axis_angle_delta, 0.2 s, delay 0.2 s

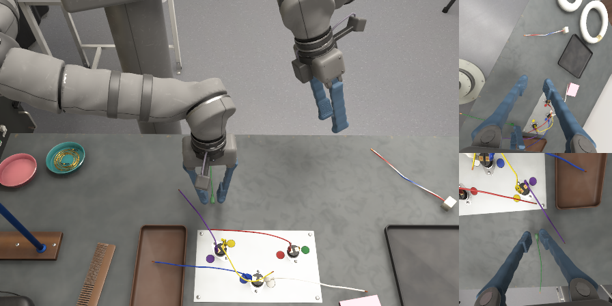R 546 54 49, 14 -3 -99, -22 -98 0, 18. L 527 312 192, 30 27 -91, 94 4 33, 36. Camera 950 -39 805, -54 17 -82, 30 95 0

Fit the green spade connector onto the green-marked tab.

right position: 0.2 -0.1 -2.9; rotation: 0.00 0.02 -1.00 1.6
left position: -1.4 0.4 1.1; rotation: 0.90 -0.11 0.42 9.6
